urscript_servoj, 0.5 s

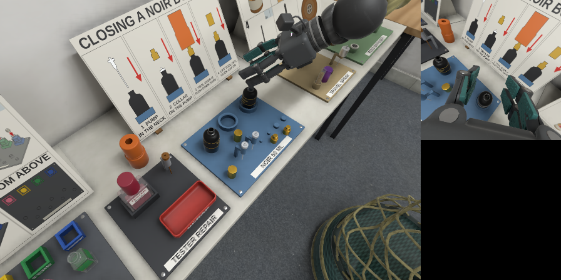R joints 117 -4 75 102 64 45 77, 620 437 143, 48 58 -66, 77 -64 -1, 56. Torso joints 482. Base. Camera 241 729 524, 51 -23 -83, -44 -90 -2
servoj([2.0422, -0.0659, 1.3086, 1.7733, 1.1124, 0.7798, 1.3381])
rq_move(127)
set_torso([0.482])
set_base([0.000, 0.000, 0.0000])

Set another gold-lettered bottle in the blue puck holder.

servoj([2.0274, -0.2134, 1.3482, 1.6224, 1.2457, 0.7828, 1.1864])
set_torso([0.481])
